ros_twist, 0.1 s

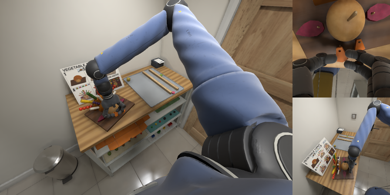R 633 -103 59, 1 -7 -100, 15 -99 7, 17, tips 0 -22 159, 15 18 160, -15 18 160. Base. Camera 128 -47 667, 62 -37 -69, -51 -86 0

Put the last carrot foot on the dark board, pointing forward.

twist: {linear: {x: 0.007, y: 0.003, z: -0.012}, angular: {x: 0.18, y: 0.05, z: 0.04}}
gripper: {position: 0.003}
thumb: {thumb_x: 0.000, thumb_y: 0.000, thumb_z: 0.000}
index: {index_x: 0.000, index_y: 0.000, index_z: 0.000}
middle: {middle_x: 0.000, middle_y: 0.000, middle_z: 0.000}
cmd_vel: {linear: {x: 0.000, y: 0.000}, angular: {z: 0.00}}
